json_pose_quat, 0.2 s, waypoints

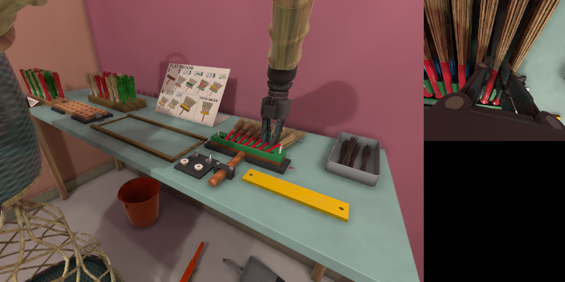R 769 -408 52, 0 0 -100, 5 -100 0, 19. Base. Camera 175 -690 355, 65 62 -45, 70 -72 2
{"arm": {"position": [0.769, -0.408, 0.052], "rotation": [0.002, 1.000, 0.026, 0.000], "gripper": 0.019}, "base": [0.000, 0.000, 0.000]}

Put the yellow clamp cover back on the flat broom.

{"arm": {"position": [0.770, -0.409, 0.058]}}
